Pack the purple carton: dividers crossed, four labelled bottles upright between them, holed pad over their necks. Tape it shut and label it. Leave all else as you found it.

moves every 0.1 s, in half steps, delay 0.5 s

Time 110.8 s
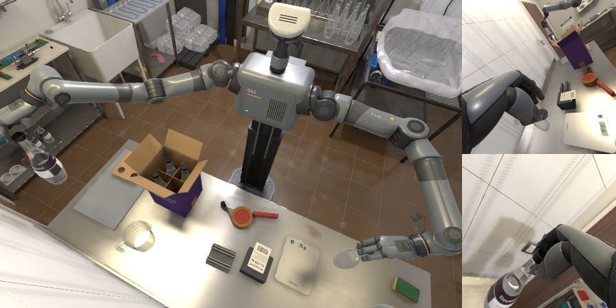C555 R333653367472593475431463438021t516525623i525564624m506562625r486543557e426662440 L623702294463593497593537507020t517472624i525435625m506435625r486434621e660646378

R605468492500466500500
R609476494500462500500
R608482496500462500500
R608488498500462498500
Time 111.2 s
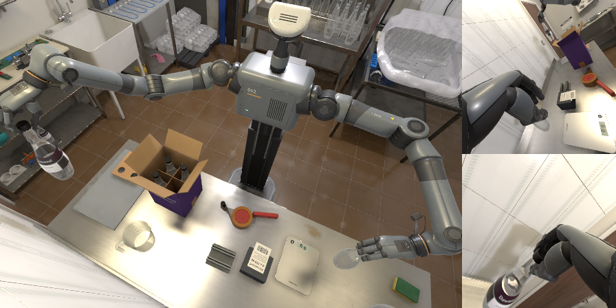C555 R350637365477593470443462427021t516525623i525564624m506562625r486543557e425659442 L624702294463593497593537507020t517472624i525435625m506435625r486434621e660646378

R608492498500462498500
R608496500500462498500t506536485
R606498504500462498500
R606498508500462498500
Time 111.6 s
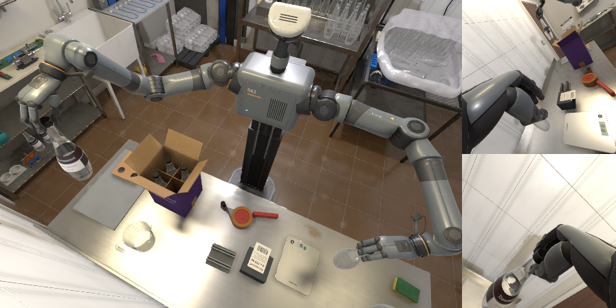C555 R373631362485593466464463414021t516525623i525564624m506562625r486543557e425663444 L624702294463593497593537507020t517472624i525435625m506435625r486434621e660646378

R606496510500462498500
R602496510498462498500
R601496512498460498500e499508510
R599498514500460498500e497504514
